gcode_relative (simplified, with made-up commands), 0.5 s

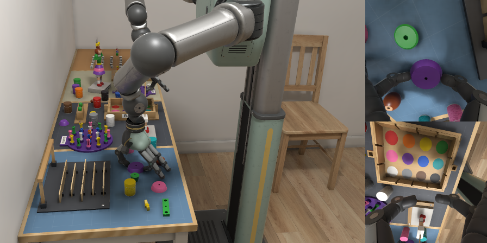R 334 -172 113, 0 -1 -100, -98 -22 0, 30, tips 0 -25 129, 23 102 129, 0 23 131, -23 103 129. L 372 212 2, -1 0 -100, 87 -50 -1, 49, tips 0 34 130, 23 -102 129, 0 -32 132, -23 -103 129. Base. Camera 421 1310 723, -16 -88 -44, -99 15 5

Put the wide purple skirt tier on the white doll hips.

T2 G91 G1 X-0.6 Y0.7 Z-0.3 A0.0 B0.0 C0.0 S31.8
T2 M100 (thumb) 0.0 -3.0 0.0
T2 M100 (index) 0.0 6.5 5.5
T2 M100 (middle) 0.0 8.8 -2.3
T2 M100 (ring) 0.0 7.2 5.9
